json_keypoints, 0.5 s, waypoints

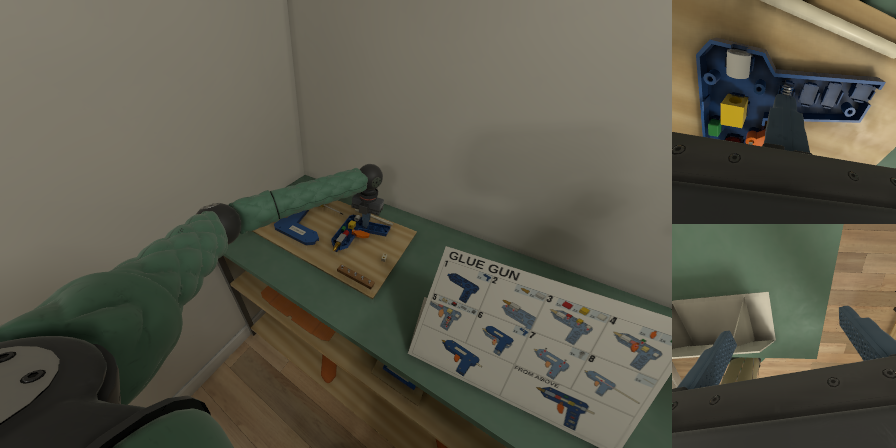R 645 -560 1168, 0 0 -100, 0 -100 0, 110. L 893 174 839, 0 0 -100, -14 -99 0, 0. Base. Head 20 40. Camera 143 25 1480, 71 26 -65, 34 -94 -1
{"right": {"points": [644.7, -560.5, 1287.6, 644.5, -495.4, 1167.7, 644.5, -625.4, 1167.5]}, "left": {"points": [893.1, 174.6, 958.6, 891.4, 164.2, 838.6, 894.3, 184.0, 838.5]}, "base": [0.0, 0.0, 0.000], "head": [0.347, 0.699]}

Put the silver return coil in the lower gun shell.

{"right": {"points": [645.2, -560.4, 1287.3, 644.9, -495.3, 1167.4, 644.9, -625.3, 1167.3]}, "left": {"points": [893.7, 174.3, 969.7, 890.0, 150.6, 849.8, 896.7, 197.3, 849.6]}}
